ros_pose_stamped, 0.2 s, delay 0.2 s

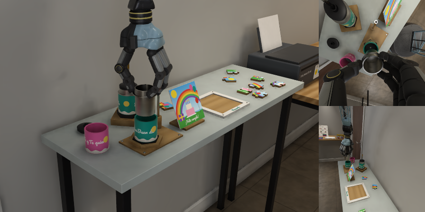R 654 -111 1037, -5 1 -100, -98 17 5, 53, tips 0 -36 176, 30 28 177, 0 40 178, -30 28 177. Camera 481 843 1398, 12 -91 -40, -99 -14 2
pose: {position: {x: 0.6543, y: -0.1111, z: 1.0372}, orientation: {x: 0.644, y: -0.764, z: -0.018, w: 0.017}}
gripper: {position: 0.0527}
thumb: {thumb_x: 0.0000, thumb_y: -0.0363, thumb_z: 0.1757}
index: {index_x: 0.0303, index_y: 0.0280, index_z: 0.1774}
middle: {middle_x: 0.0000, middle_y: 0.0398, middle_z: 0.1785}
ring: {ring_x: -0.0303, ring_y: 0.0276, ring_z: 0.1773}

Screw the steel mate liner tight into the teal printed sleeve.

pose: {position: {x: 0.6556, y: -0.1048, z: 1.0325}, orientation: {x: 0.652, y: -0.758, z: -0.016, w: 0.012}}
gripper: {position: 0.0378}
thumb: {thumb_x: 0.0000, thumb_y: -0.0250, thumb_z: 0.1729}
index: {index_x: 0.0303, index_y: 0.0237, index_z: 0.1762}
middle: {middle_x: 0.0000, middle_y: 0.0273, middle_z: 0.1760}
ring: {ring_x: -0.0303, ring_y: 0.0236, ring_z: 0.1763}
